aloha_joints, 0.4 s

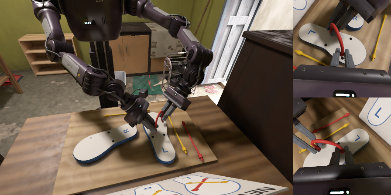R joints 54 -9 -38 39 -40 -28 25, 684 160 72, 41 60 -69, 83 -56 0, 13. L joints 68 42 -73 56 -64 21 28, 634 218 72, 18 -61 -77, -96 -28 0, 13. Torso joints 730. Camera 1031 9 511, -75 25 -61, 29 96 3
[1.188, 0.725, -1.276, 0.976, -1.114, 0.364, 0.493, 0.11, 0.938, -0.150, -0.671, 0.674, -0.705, -0.487, 0.437, 0.11, 0.730]

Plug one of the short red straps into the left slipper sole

[1.203, 0.683, -1.284, 0.913, -1.117, 0.392, 0.479, 0.00, 0.956, -0.140, -0.657, 0.652, -0.725, -0.474, 0.429, 0.00, 0.730]
